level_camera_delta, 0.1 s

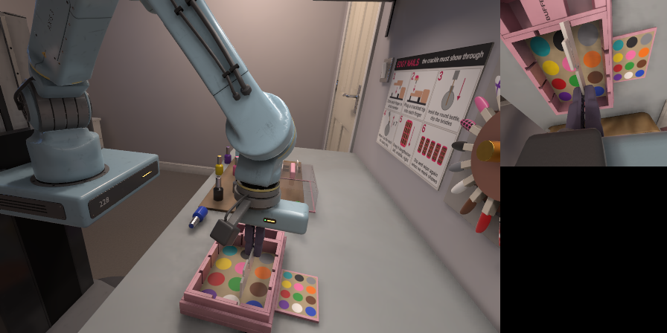R 20 264 322, -1 100 -1, 97 0 -24, 2. Base. Camera 342, 2 36 93, 100 -6 0

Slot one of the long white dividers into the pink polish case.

R498504498500500500498 B500500500
